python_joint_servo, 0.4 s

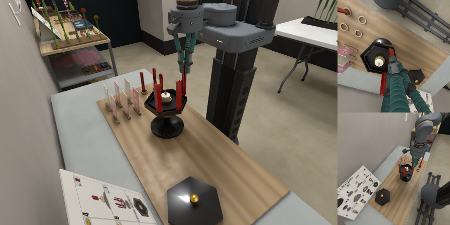R joints 47 -98 36 80 -21 75 141, 431 214 284, 0 -1 -100, -93 35 0, 11. Torso joints 846. Base. Camera 809 723 594, -39 -67 -63, -85 53 -3
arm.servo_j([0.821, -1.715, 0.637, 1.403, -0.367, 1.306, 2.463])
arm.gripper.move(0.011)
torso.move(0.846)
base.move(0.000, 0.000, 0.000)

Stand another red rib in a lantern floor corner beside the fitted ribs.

arm.servo_j([0.809, -1.703, 0.631, 1.419, -0.356, 1.287, 2.467])
arm.gripper.move(0.000)
